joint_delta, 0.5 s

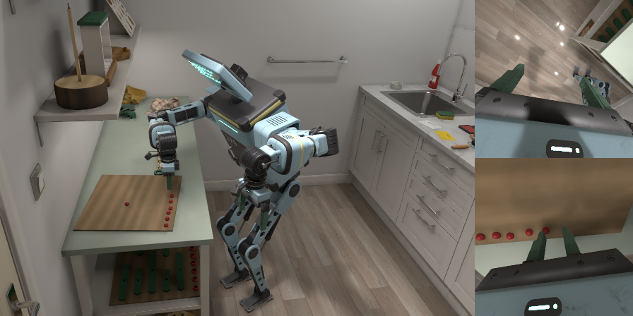R joints 110 5 -80 86 82 -99 103, 484 38 62, 0 -1 -100, -40 -92 1, 32. L joints 17 114 12 85 113 -92 1, 428 579 213, 0 0 -100, 0 -100 0, 110. Torso joints 396. Base. Camera 1058 1417 977, -49 -73 -47, -84 54 4

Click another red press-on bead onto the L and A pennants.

R488465491464482516498500 L501499500499500499499500 B500500500
